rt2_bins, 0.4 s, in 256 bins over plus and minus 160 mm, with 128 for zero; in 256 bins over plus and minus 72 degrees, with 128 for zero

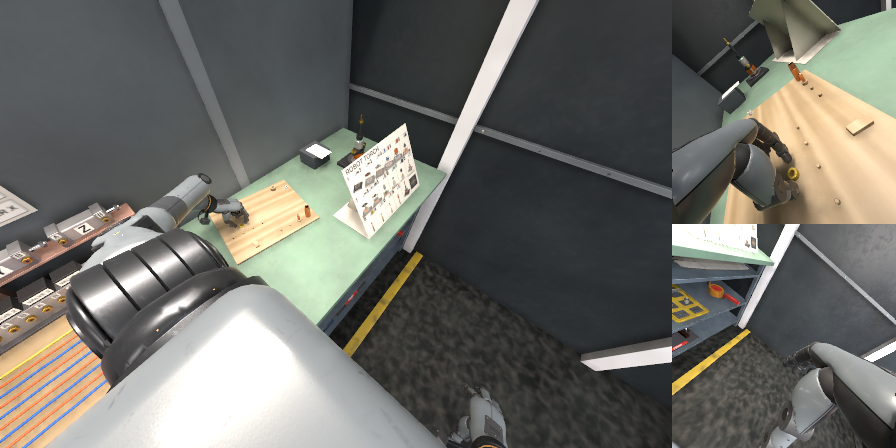R 287 -199 833, 0 1 -100, 100 0 0, 96, tips 17 -13 122, 29 106 123, 6 107 125, -18 107 121. L 294 717 835, 0 0 -100, -99 14 0, 14, tips 17 -25 124, 25 -67 125, 6 -44 75, -13 -40 67. Base. Head 40 52. Camera 108 49 1544, 48 40 -78, 64 -77 0

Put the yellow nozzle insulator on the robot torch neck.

0 128 128 128 128 128 128 0 128 128 128 128 128 128 128 128 128 128 128 128 128 128 126 128 128 128 220 128 128 128 128 128 128 128 128 128 128 128 128 128 128 128 128 128
